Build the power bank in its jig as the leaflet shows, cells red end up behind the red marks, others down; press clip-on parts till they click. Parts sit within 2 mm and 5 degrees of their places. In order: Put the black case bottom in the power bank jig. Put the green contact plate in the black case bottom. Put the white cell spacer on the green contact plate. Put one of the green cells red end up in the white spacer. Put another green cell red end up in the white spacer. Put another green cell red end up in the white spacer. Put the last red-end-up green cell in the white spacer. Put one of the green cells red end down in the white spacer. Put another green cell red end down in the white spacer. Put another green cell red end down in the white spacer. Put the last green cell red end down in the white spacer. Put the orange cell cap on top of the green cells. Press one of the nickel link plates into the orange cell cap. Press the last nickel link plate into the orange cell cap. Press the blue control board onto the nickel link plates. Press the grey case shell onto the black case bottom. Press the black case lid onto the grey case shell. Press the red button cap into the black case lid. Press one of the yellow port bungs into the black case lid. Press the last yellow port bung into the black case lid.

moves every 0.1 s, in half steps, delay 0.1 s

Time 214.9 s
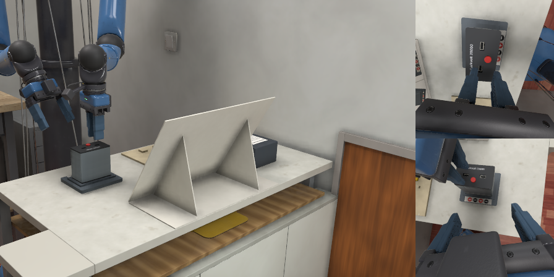C518 R395599578548584475453500412094e322564657 L426607577500600500443500582032e420553657

L565510542500552500500
L562518544500552500500
L560522546500552500500
L560526547500554500500
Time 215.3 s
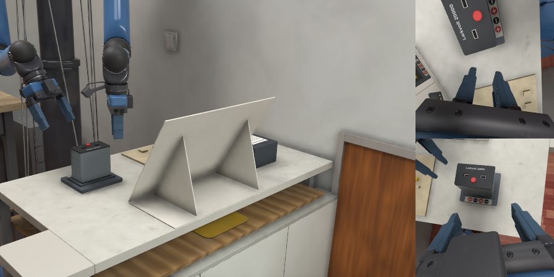C518 R395599578548584475453500412094e322564657 L440610587500600500481500598032e424557666

L558530549502554500500
L556532549502552500500
L556532549500552500500
L556530549500552500500
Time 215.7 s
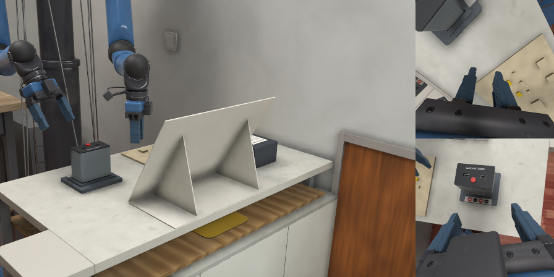C518 R395599578548584475453500412094e322564657 L453618598499600500522500598032e427560673

L554526547500552500500
L550522545500552500500
L547520540500550500500
L539520534500544498500
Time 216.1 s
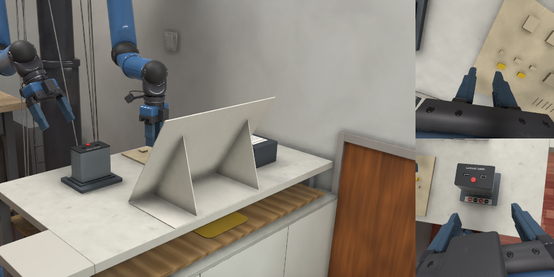C518 R395599578548584475453500412094e322564657 L465623608499600500558500582032e429561679

L532522527500534498500
L520524518500522498500
L509522511500512500500
L502514504500504500500
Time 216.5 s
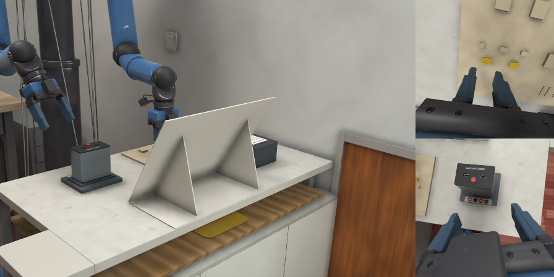C518 R395599578548584475453500412094e322564657 L470629612499600500572500569032e429561681

hold
hold
hold
L498514504500496500500
L497530508500492500500
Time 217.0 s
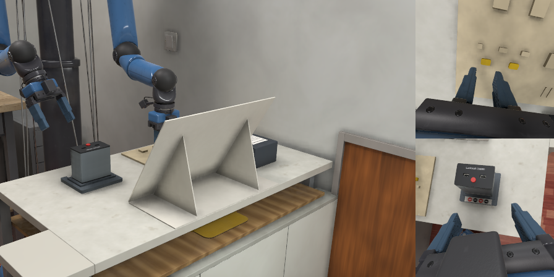C518 R395599578548584475453500412094e322564657 L469629612500600500572500570032e429561681

L497538506500492500500
L498534502
L500520500
hold
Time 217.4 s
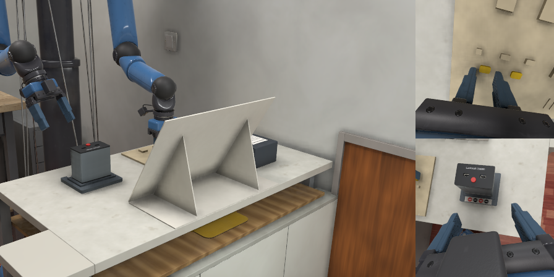C518 R395599578548584475453500412094e322564657 L469637613500600500569500573032e429561680

hold
hold
L500500500500500500468
hold
hold
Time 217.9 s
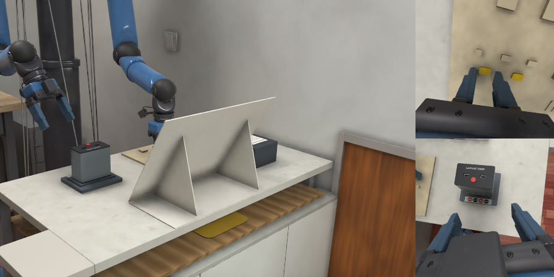C518 R395599578548584475453500412094e322564657 L469637613500600500569500573029e430561680

hold
hold
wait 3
R479498506 L498480498
R461498513500498500500 L491458491
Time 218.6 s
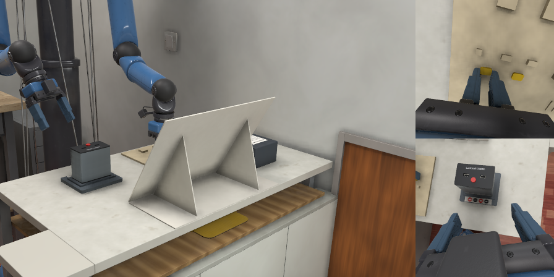C518 R395599578548584475453500412094e321564658 L469637613500600500569500573019e429561681

R452498516 L469444467500502500500
R455498514 L443440443
R473500508 L428442427502502500500
R492502501 L423444421
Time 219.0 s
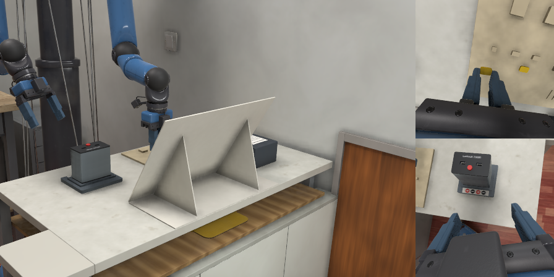C518 R385599581548584475454500411094e317564664 L460624604500600500569500572019e428560675

L421444419500502502500
L423442421
L423446423
L419452421
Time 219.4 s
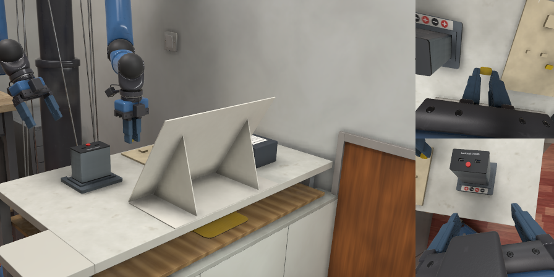C518 R385599581548584475454500411094e317564664 L443612586500600501570500571019e425555662

L415466420500502500500
L412480424
L421496435
L438510450
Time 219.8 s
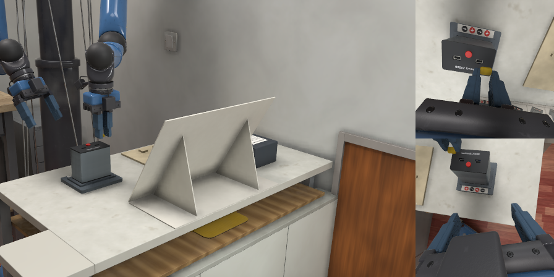C518 R385599581548584475454500411094e317564664 L424605569500600501571499571019e419546647

L464520475
L487524493
L498518500
hold
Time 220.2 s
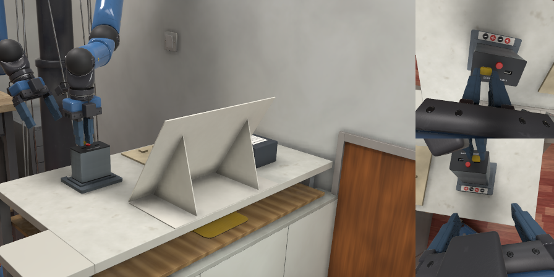C518 R385599581548584475454500411094e317564664 L417610564500600501571499571019e417544643

L502502500
hold
L500500500
hold
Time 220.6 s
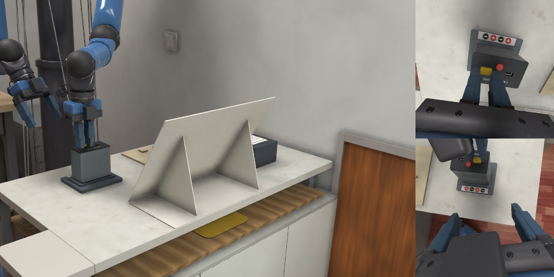C518 R385599581548584475454500411094e317564664 L417611564500600501571500571019e417544643

hold
L502500500500502500500
L504502498
L504508498498502500500
